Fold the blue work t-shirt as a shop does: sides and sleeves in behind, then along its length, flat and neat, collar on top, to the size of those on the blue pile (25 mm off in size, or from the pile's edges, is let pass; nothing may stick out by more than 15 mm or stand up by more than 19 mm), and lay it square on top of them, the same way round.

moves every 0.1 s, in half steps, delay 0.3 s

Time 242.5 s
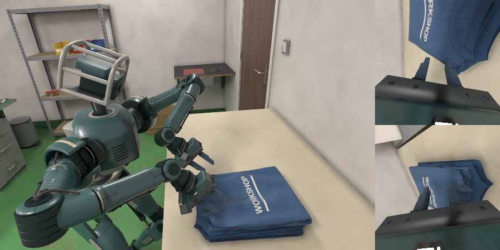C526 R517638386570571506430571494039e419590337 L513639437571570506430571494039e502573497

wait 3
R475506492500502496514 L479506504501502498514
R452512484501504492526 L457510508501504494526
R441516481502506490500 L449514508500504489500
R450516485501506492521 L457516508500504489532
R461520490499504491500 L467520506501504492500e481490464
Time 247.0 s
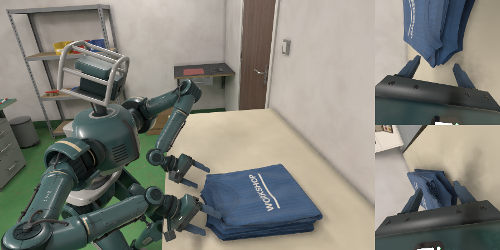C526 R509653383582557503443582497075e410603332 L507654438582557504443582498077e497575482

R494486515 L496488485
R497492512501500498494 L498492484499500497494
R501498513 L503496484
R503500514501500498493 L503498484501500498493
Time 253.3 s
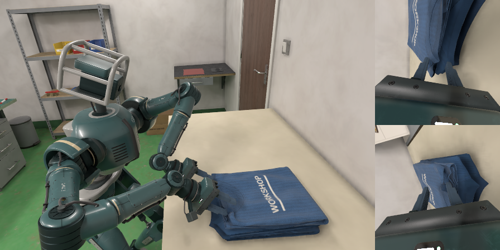C526 R525645391583556504444583498042e427599338 L512653429583556504444583497042e496577478

R500504500499500513500
R502506501499500523500e521462518
R502506501498500530500
R501508498498500530497
R501508498498500530500
R502506501499500528500
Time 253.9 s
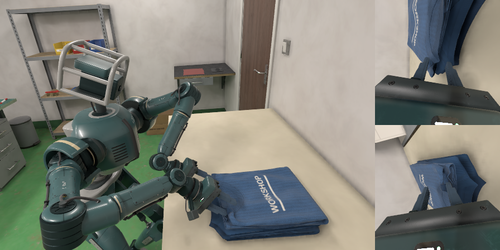C526 R525646391578562503438578498042e428595339 L512653429583556504444583497042e496577478

R501506503499500528500
R502508501499500528500
R502510501498500530500
R500510500500502530500
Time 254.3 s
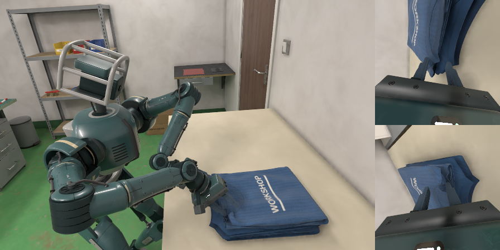C526 R526648391562579502421562497039e434588345 L512653429583556504444583497042e496577478

R499508502501502529500
R500506500500500526500
R502504501499500517500
hold
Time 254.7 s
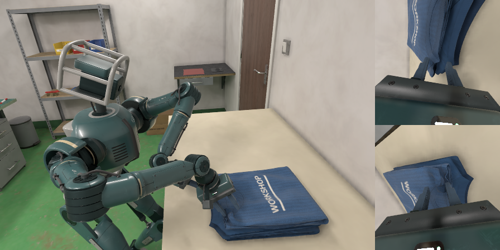C526 R526649391544590502410544497039e441587350 L512653429583556504444583497042e496577478

R500502500
hold
hold
hold
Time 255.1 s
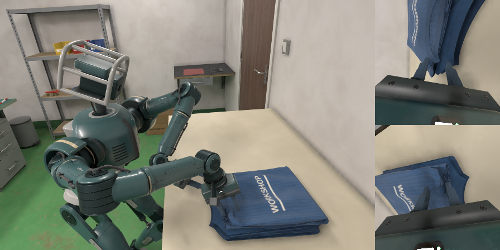C526 R526650392534594501406534497039e443587352 L512653429583556504444583497042e496577478

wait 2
R498500499500500500492
R496502500500500500486
R494504499
R494504499500500500490
R494502499
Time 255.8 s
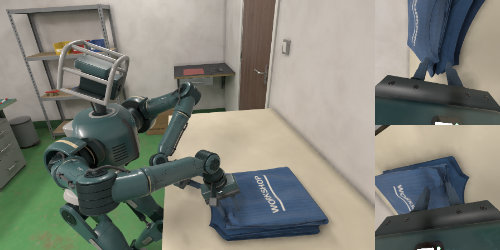C526 R526650392535594501406535497039e443587352 L512653429583556504444583497042e496577478

R496502500500500500494
R496502500
R496502500500500500496
R496502500
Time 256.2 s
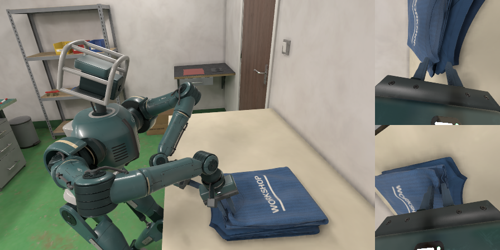C526 R524651391535594501406535497020e442587351 L512653429583556504444583497042e496577478

R496502498500500500497
R496502498
R496502500500500500495
hold
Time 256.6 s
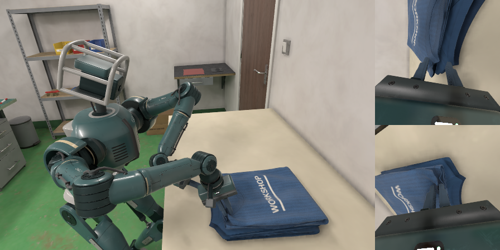C526 R523651392535594501406535497009e442587350 L512653429583556504444583497042e496577478

R497502501
R498502499
hold
hold
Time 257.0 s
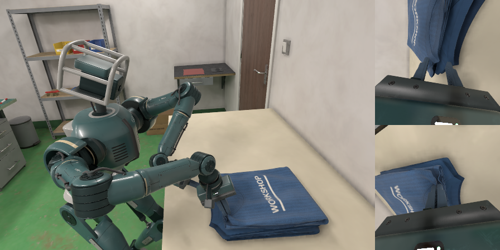C526 R523651392535594501406535497002e441587350 L512653429583556504444583497042e496577478

R500500500
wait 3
R500496500500500496500
R498490499500500489500e484490491
R496488498500500485500e479486489
R496488500501500483500e478492486
